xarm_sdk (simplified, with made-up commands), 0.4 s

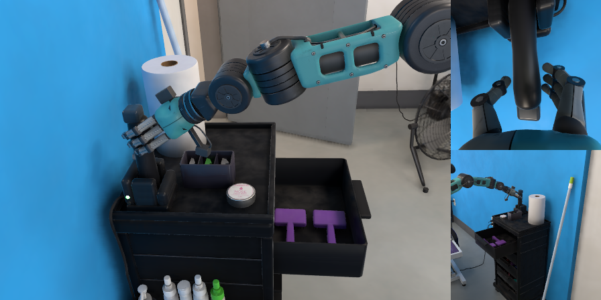R 626 598 1011, 72 48 -50, -55 84 1, 50, tips 0 -32 121, 19 32 123, 0 34 123, -19 32 123. Camera -27 872 1380, 69 -50 -52, -62 -78 -7
arm.set_servo_cartesian([626.1, 597.9, 1011.5, 178.6, 59.8, -148.1])
arm.set_gripper_position(404)
arm.move_thumb(0.0, -31.5, 121.2)
arm.move_index(19.3, 31.6, 123.0)
arm.move_middle(0.0, 33.7, 123.2)
arm.move_ring(-19.3, 31.7, 123.2)

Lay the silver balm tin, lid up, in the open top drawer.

arm.set_servo_cartesian([594.3, 574.1, 1008.9, 176.2, 49.6, -154.7])
arm.set_gripper_position(633)
arm.move_thumb(0.0, -47.5, 121.3)
arm.move_index(19.3, 45.9, 123.1)
arm.move_middle(0.0, 46.6, 123.3)
arm.move_ring(-19.3, 46.1, 123.3)
